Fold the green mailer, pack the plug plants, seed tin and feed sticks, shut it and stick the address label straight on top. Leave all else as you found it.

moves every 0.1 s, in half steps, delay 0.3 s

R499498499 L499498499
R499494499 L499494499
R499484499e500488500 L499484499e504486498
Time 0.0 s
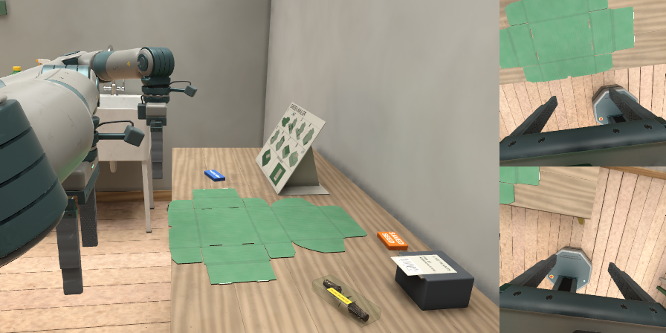C517 R439588397500600500518500402128e454523314 L445585512500600500518500402128e377530562

R497470497e500474500 L497468497e504470498
R497454497e500458500 L497452497e504456498
R497440497e500448500 L497438497e505448497
R497436497e500446500 L499434499e505446497
R499438499e500446500 L499438499e505446497
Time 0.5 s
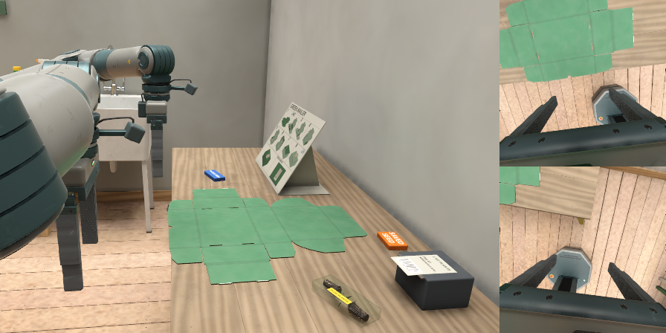C517 R439586397500600500518500402128e454521314 L445583512500600500518500402128e377528562

R499444499e500450500 L500444497e504448498
R499448499e500454500 L498448496e504450498
R499452499e501456501 L498450496e504454498
R499454499e503458500 L497452497e504454498
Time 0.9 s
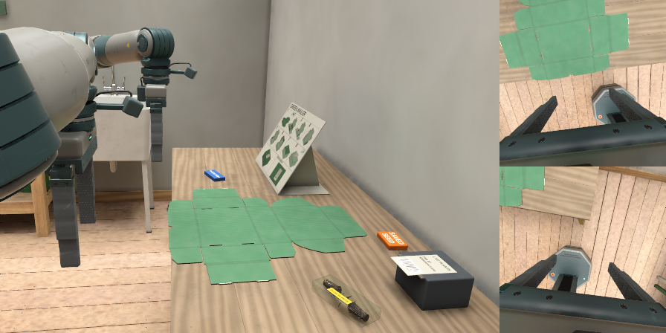C517 R439576397500600500518500402128e453512314 L445573512500600500518500402128e377519561

R500454497e503456500 L499452499e504454498
R497450497e501454499 L499450499e504450498
R497450497e501454499 L499450499e504452498
R497450497e500454500 L497448497e504452498
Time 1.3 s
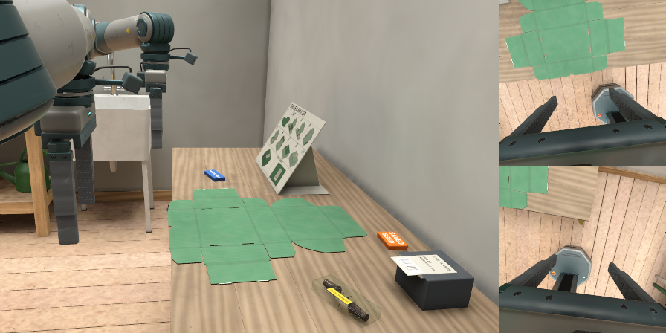C517 R439568397500600500518500402128e453504314 L445565512500600500518500402128e377511561

R499452499e503456500 L497450497e504454498
R499456499e503456500 L497454497e504454498
R499466499e504464501 L499464499e506458500
R497480497
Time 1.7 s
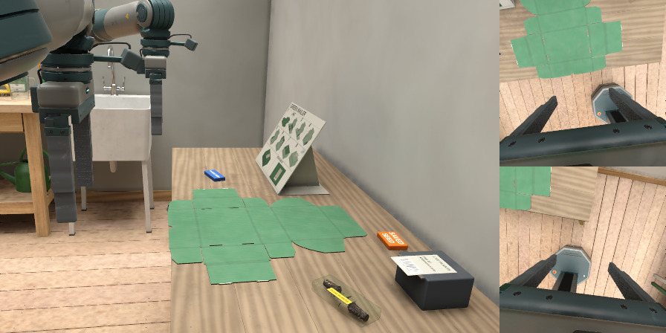C517 R439561397500600500518500402128e453495314 L445558512500600500518500402128e377503561

hold
hold
hold
hold
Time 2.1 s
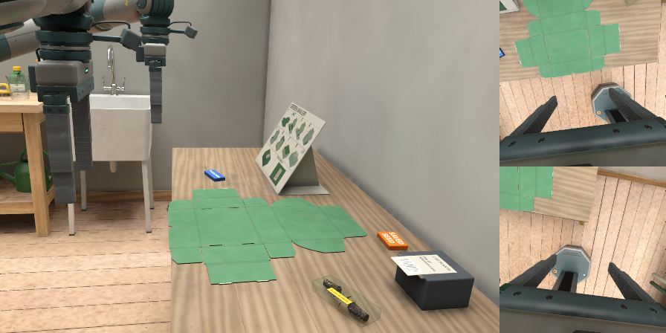C517 R439554397500600500518500402128e454489314 L445551512500600500518500402128e377496562

hold
B501505500
B502513500
R499498501 B504523500
B505532501
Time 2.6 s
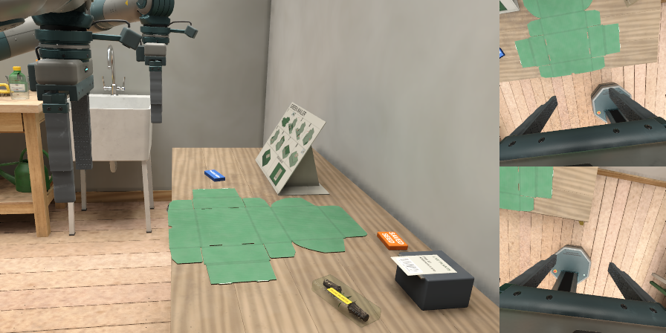C517 R439554397500600500518500402128e454489314 L445551512500600500518500402128e377496562

B507541501
B508549501
B509555500
L497498500 B510560500
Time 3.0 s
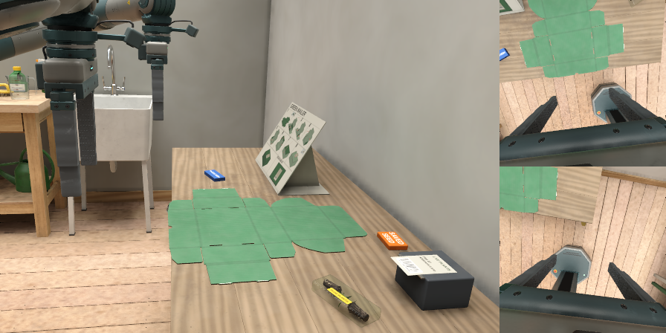C517 R439554405500600500518500402128e454489322 L445551520500600500518500402128e376496570

B510565501
B511568501
B511570501
B512570501
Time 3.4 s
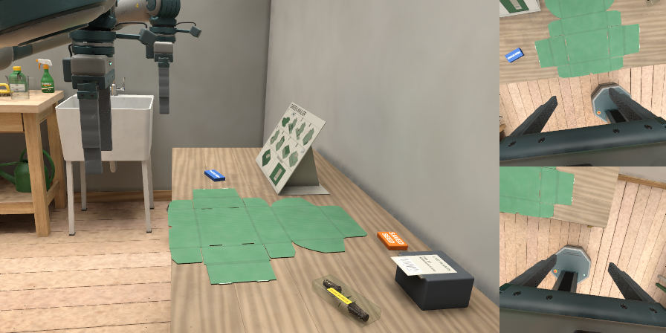C517 R438554428500600500518500402128e453489345 L444551543500600500518500402128e376496593

B511569501
B511566501
B510562501
B509557501
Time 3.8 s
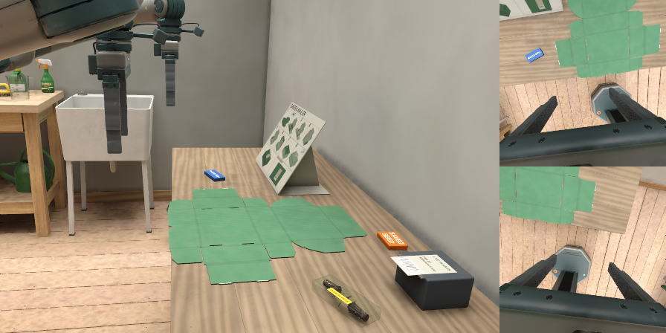C517 R437554459500600500518500402128e453489375 L443551574500600500519500402128e375496623

B508551501
B507544501
B506536500
B505527500
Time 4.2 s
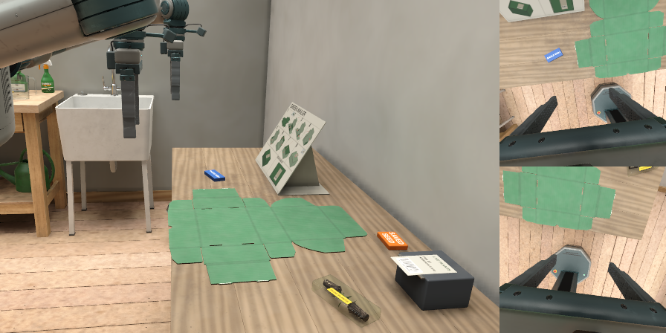C517 R437554486500600500519500402128e452489403 L442551601500600500519500402128e373496650

B503518500
B501509500
hold
hold
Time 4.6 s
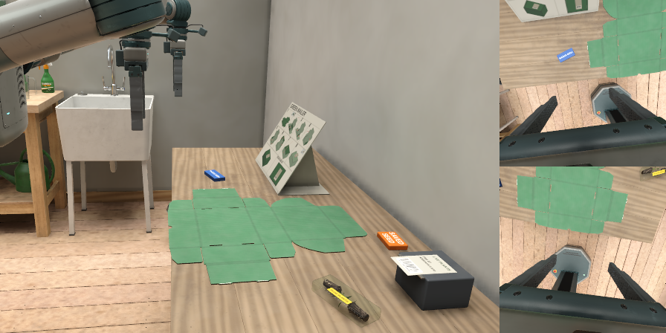C517 R436554503500600499519500402128e452489418 L441551618500600500519500402128e373495666

hold
hold
hold
hold
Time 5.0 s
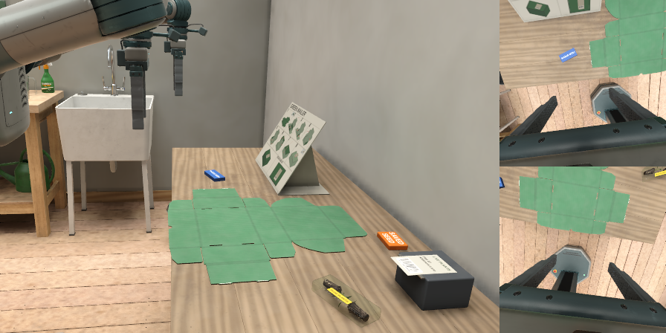C517 R436554504500600500519500402128e452489421 L441551619500600500519500402128e373495668

hold
hold
R498498496
hold
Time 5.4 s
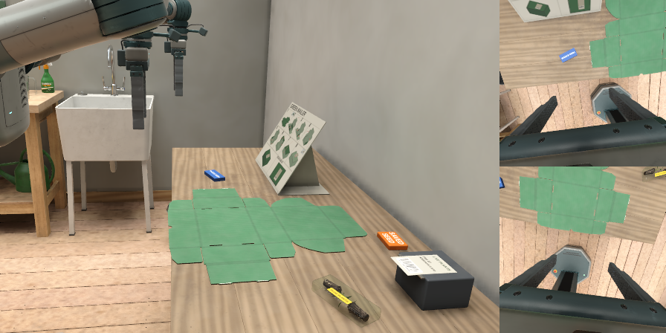C517 R436554505500600500519500402128e452488421 L441551620500600500519500402128e373496669

hold
R517512493500500500491 L512516487500500500490
R540530488500500500475 L530536473500500500471
R570552479 L553562456
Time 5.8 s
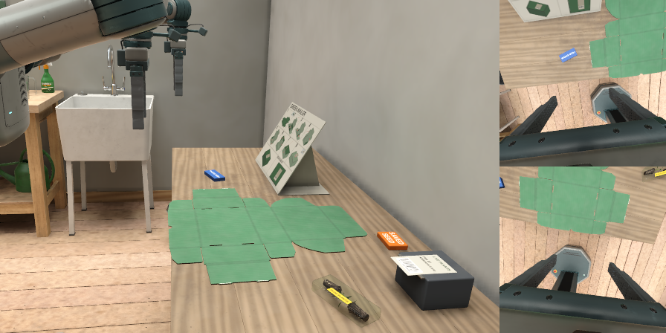C517 R436554504500600500519500402128e452488421 L441551619500600500519500402128e373496669

R595566472500500500484 L570580442500500500481
R607576470 L580592435
R610578470501500499484 L581596430501500499482e595528448
R609578471 L580596432
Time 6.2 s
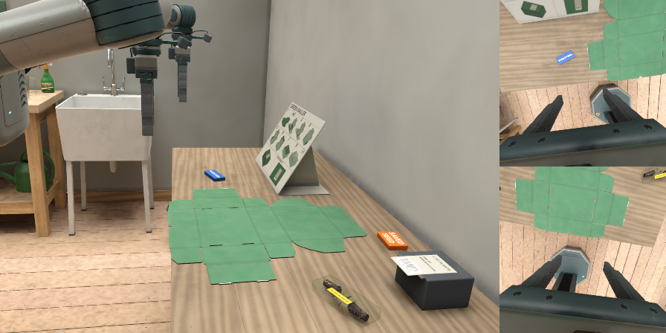C517 R441558503500600500519500402103e452492419 L445556616500600500519500402099e377497667

R609578471500500497484 L581594433500500497481
R610578470e502550489 L581596433
R610578470500500497484e504548498 L583596435500500497481
R612578471e504546501 L583598435
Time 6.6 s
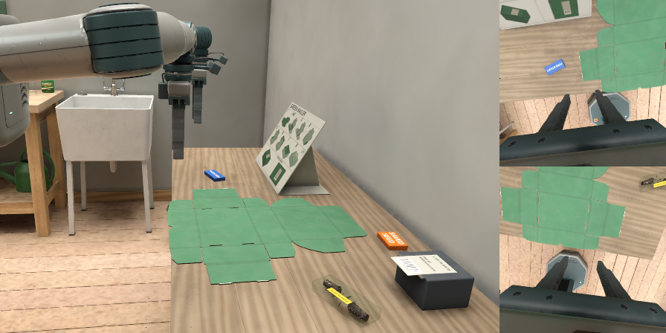C517 R462572498499600500519500402058e453503414 L461574604499600500519500402047e393502659

R612578471500500497484e506546508 L580594435501502499490
R612578471e510544519 L570582442
R608576473500500497491 L555564453
R594566476 L534538471
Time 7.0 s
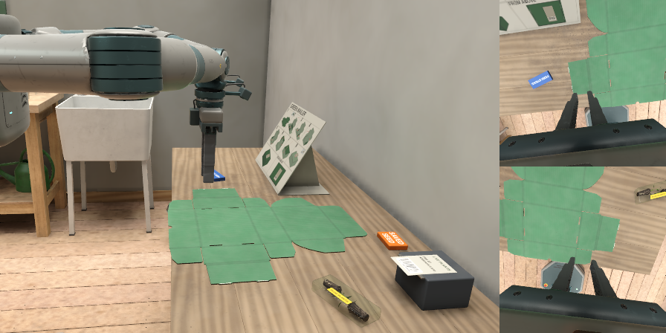C517 R481586493499600500519500402026e453511413 L474590593499600500519500402014e407509648

R574550483 L515518486
R546530490
hold
R506502500
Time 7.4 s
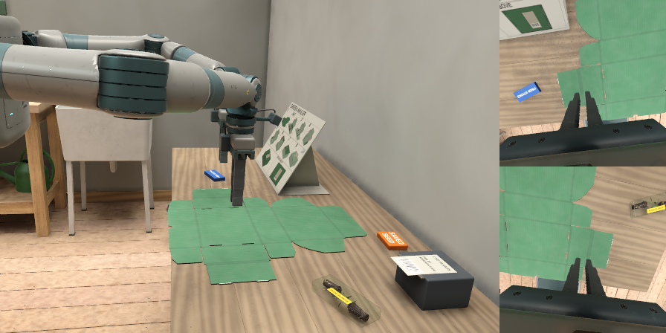C517 R498598488499600500519500402014e454519416 L484601586499600501518501402014e417517637

hold
hold
hold
hold
R497494500 L496496502
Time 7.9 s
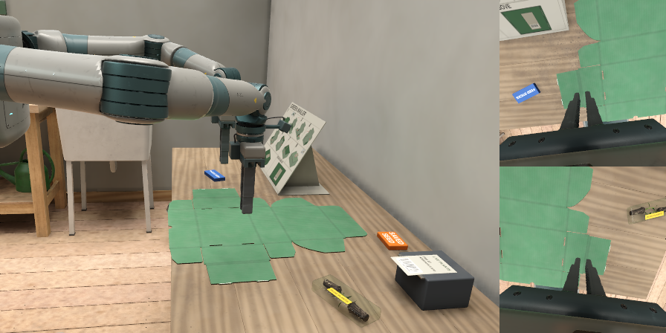C517 R502601487500600500519500402014e455521418 L484601586500600501518501402014e417517637

hold
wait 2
R497498500
hold
hold
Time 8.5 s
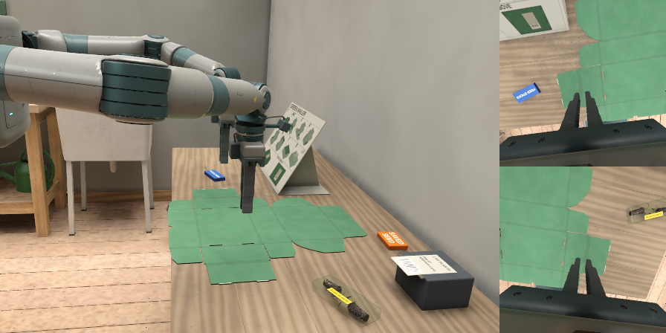C517 R502601488500600500519500402014e455521417 L484601586500600500518501402014e417517637

R513514498 L510514507
R531532495 L528532514
R555558493 L548558524
R572576489 L564574533499498499500
R583586488501500499500e515554564 L573586538
R586588485e514554571 L574588540
R581584487e513556581 L570586536
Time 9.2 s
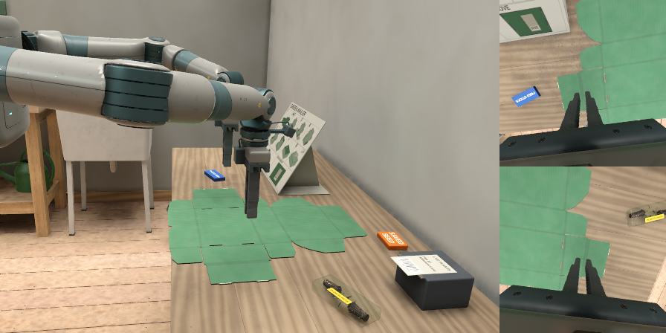C517 R507605487500600500519500402014e456524420 L487605588499600500518501402014e419520635

R572582489e510560587 L560582532
R551572494e506552575 L544572520
R530562500 L526560510
R510548504 L511546502
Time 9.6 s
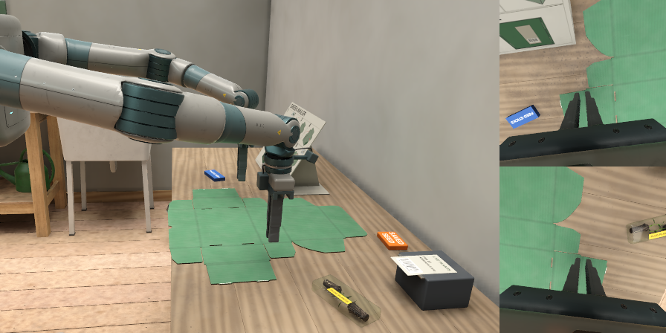C517 R521620485499600500519501402014e458532430 L500620594499600499519499402014e424530626

R500534503 L503532497
R497520503 L500518497
L497508497
hold
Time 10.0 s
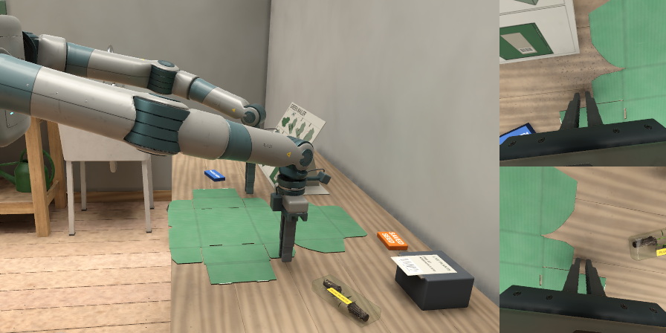C517 R528632484499600500519501402014e459540439 L506632596499600499519499402014e427538618

hold
hold
R496500507 L498502493
R495502514 L501502484
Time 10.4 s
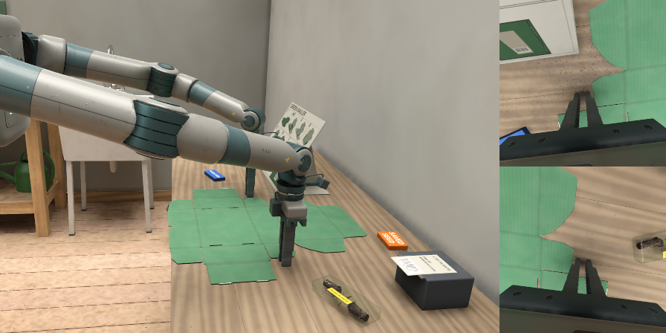C517 R528634485500600500519500402014e458541441 L506634596500600500519500402014e427540617

R494502522 L502504477
R494500524 L503502473
R495494517 L502496480
R495484514 L501486484
R494470516 L500472482
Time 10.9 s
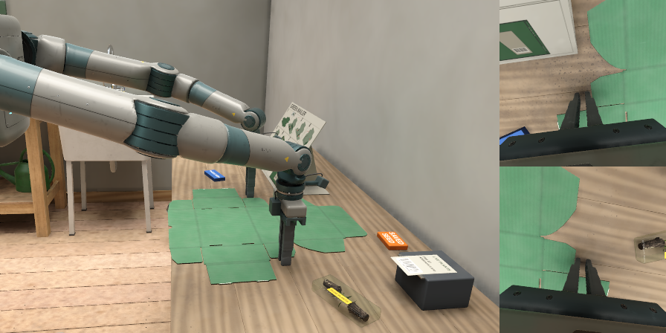C517 R528634486500600500519500402014e458542442 L507634595500600500519500402013e428540615

R493458520 L500458479
R490450526 L500450473
R489450530 L501450469
R489454536 L504454463
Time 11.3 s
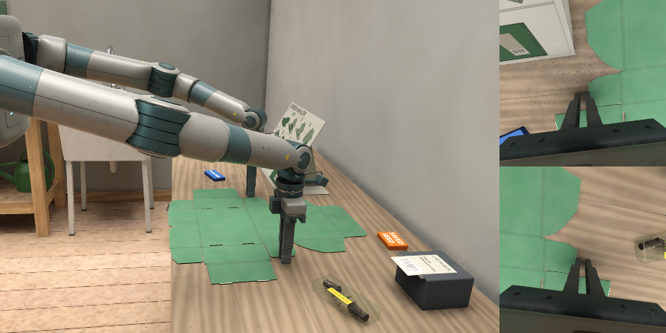C517 R528633487500600499518499402013e459541442 L507633594500600501519501402013e428539615

R491462535 L504464463
R495482514e502490510 L499482486
R501504487 L494504513
R504528469 L490528532
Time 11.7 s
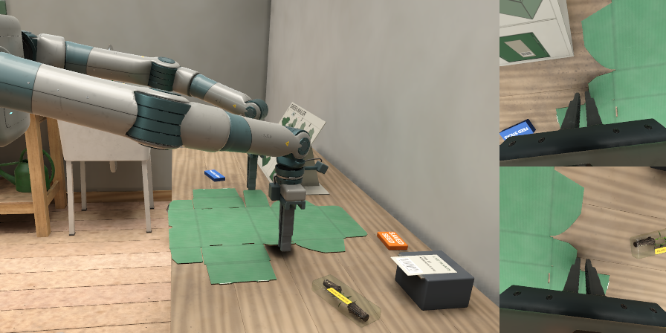C517 R527625489501600498518498402013e459537441 L507625592500600502519502402012e429534615

R504538463 L489540536
R501546472 L492546527
R498548487 L493548510
R495536506 L497536492
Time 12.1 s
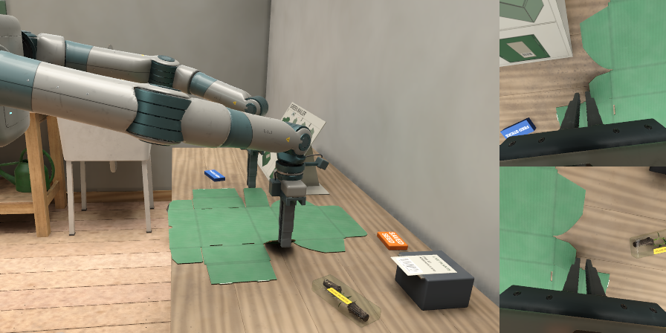C517 R527624489500600500519500402014e459536441 L507624592500600500519500402014e428534617

R493512523 L502512477
R493478529 L503478470
R490452532 L502454467
R487440545 L505442456
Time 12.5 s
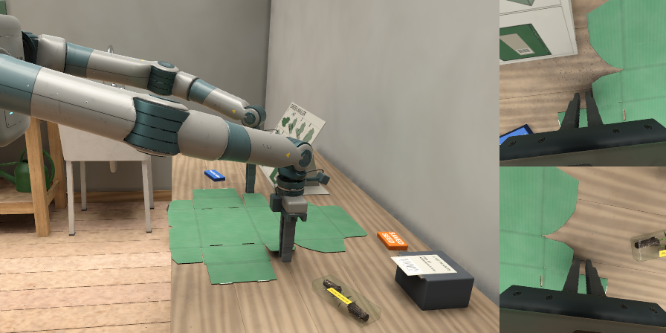C517 R528632486500600500519500402014e458540441 L507632595500600500519500402014e427539616

R485442556 L507444444
R484454566e508476542 L509454433
R483466573 L510466426
R482484580504498501500 L512482417497500500500
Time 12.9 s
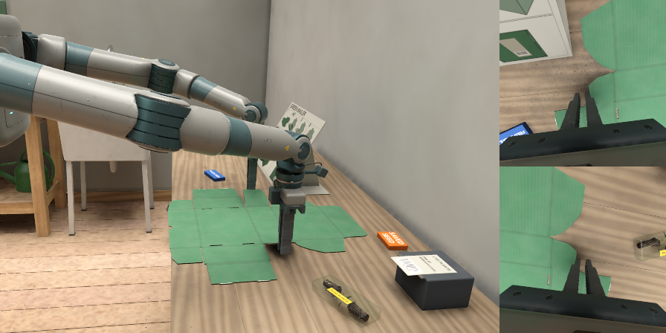C517 R527627490500600500519500402013e459538442 L508627591500600501519500402013e428536615

R483492579506500503500 L514492421493498499500
R479504583511500502500 L514504416489500498500
R479518583514500502493 L512518417484500497493
R480534576519500503500 L511536424483500495500
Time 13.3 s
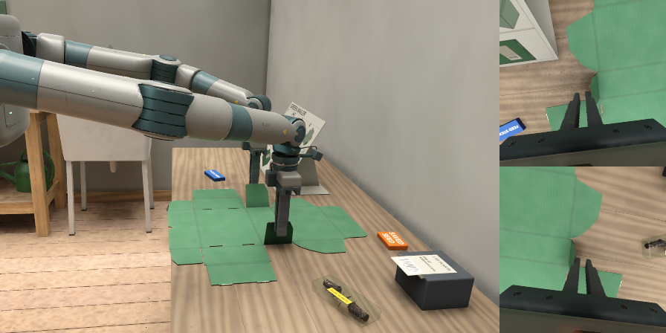C517 R525621501500600500519500402014e460534447 L510621580500600500519500402014e431533609

R484548566519500503495 L511548434480500495495
R488552546519500503500 L507552453483500495500
R490548529514500502500 L503548470486500495500
R495530514510500501500 L499532486
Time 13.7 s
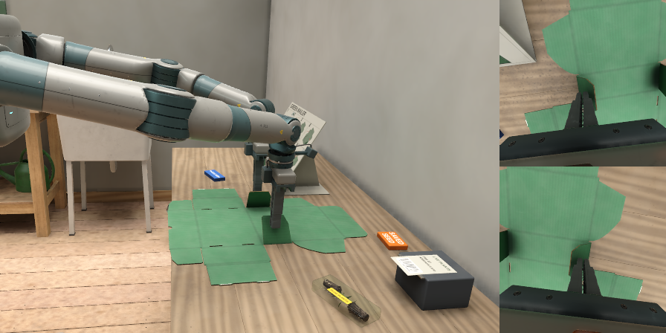C517 R523622513499600506519506402004e460538454 L512622568501600494519494402004e433536602

hold
R496502502
hold
hold
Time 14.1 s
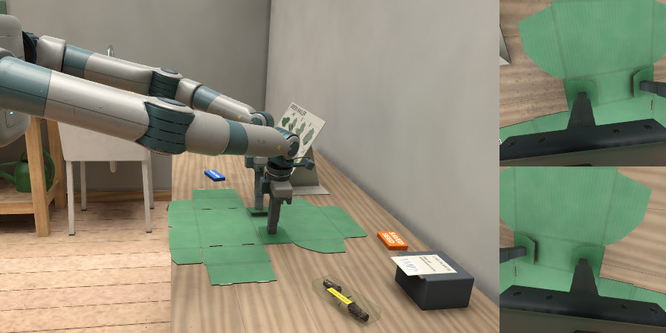C517 R521631521497599516519516403000e459544457 L514632560503599484519483403000e433542599

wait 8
R496498502 L494498497
R493478502e504484504 L493478496
R486454501497500500500 L486454495501500501500
R465430488493500499500 L464430498506500503500
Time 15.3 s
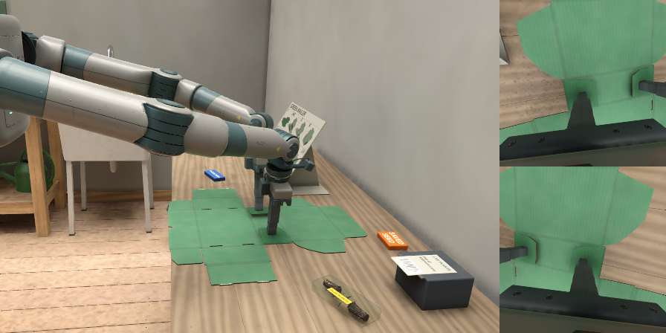C517 R521632521497599517519517403000e458545457 L514632560504599483519483403000e433543599

R445418472491500498500 L437418505509500502500e492438566
R421432451490500496500 L407432516511500502500
R408454431490500499500 L390454530510500504500
R417480410490500499500e487476392 L388480553509500502500
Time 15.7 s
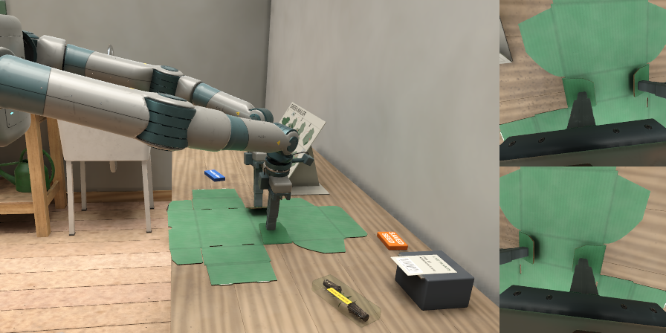C517 R520626521497599515519516403000e460540454 L512627560503599484519484403000e433539602

R436496392492500500510e481486395 L399494576507500504510
R462506377492500500508e476488398 L416506600507500504508
R479510371493500502509e475494408 L430512612507500504500
R488514369493500502500 L439514620506500503503
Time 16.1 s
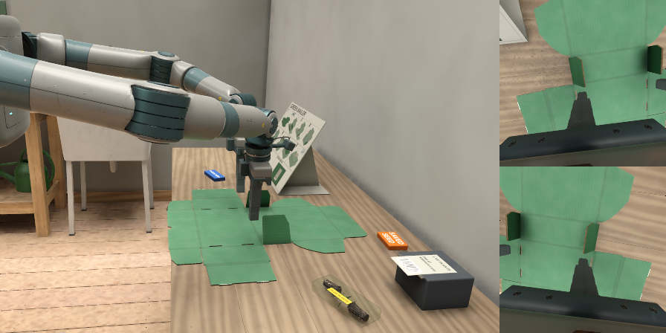C517 R506618511499600510519510402000e459533436 L496617564503600491519490402000e427529619

R493514367494500500511 L441514619506500503505
R493514367493500499500 L443514621506500503500
R493516367493500499503 L444516619506500503503
R494522371493500499500e465502431 L446522618506500503500
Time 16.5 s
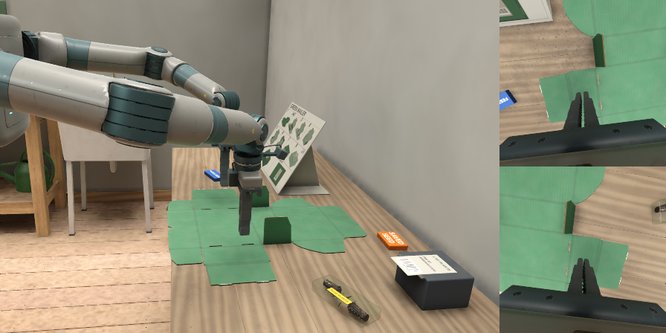C517 R502619490499600506519506402008e455531418 L484619581502600495519495402008e418527635

R497530377493500499500e468506442 L450530613506500503500
R502542402e474510458 L461542591
R503546430 L475548564
R502536462 L488538535
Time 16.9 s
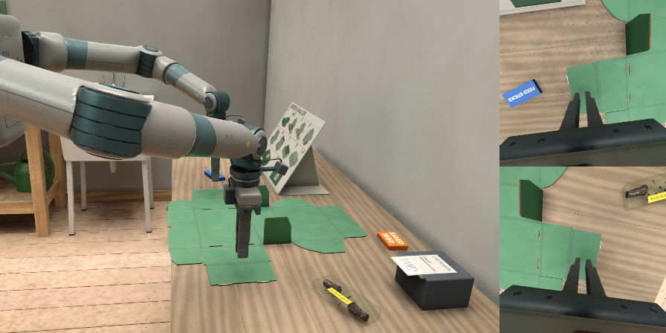C517 R501622468500600502519502402014e448531404 L475622601501600498519498402014e407528648

R501520484
hold
hold
hold
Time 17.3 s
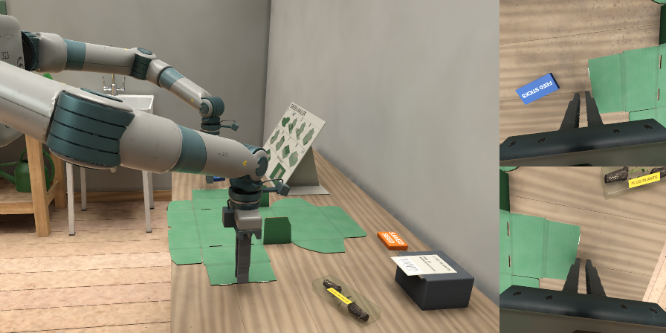C517 R501629455500600500519500402014e444533398 L470629614500600499519499402014e401531653

L497498500
R499502499 L499504499
R499512499 L497512495501500499500
R498520496 L497520492
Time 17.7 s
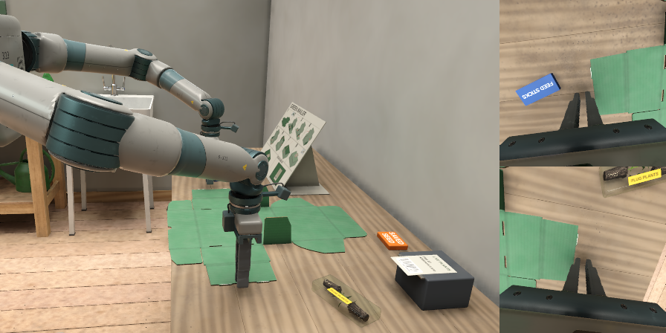C517 R501630454500600500519500402014e444534397 L470630614500600499519500402014e401531653

R498524496 L495524490
R497520500 L497520489
R495512509 L499512486
R495504514 L502504480
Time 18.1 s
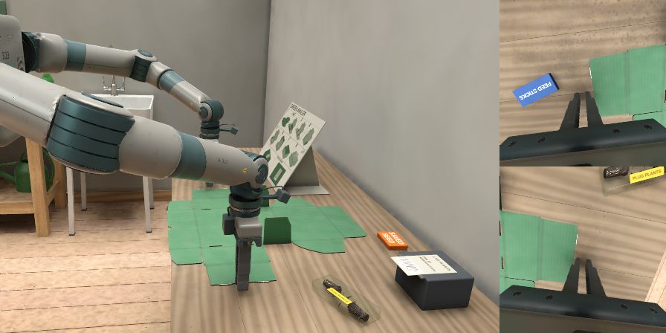C517 R501632454500600500519500402014e444535398 L470632613500600500519500402014e401532653

R494502522 L503504476
R495498520 L503500476
R497488516 L502492480
R496476513 L501478484
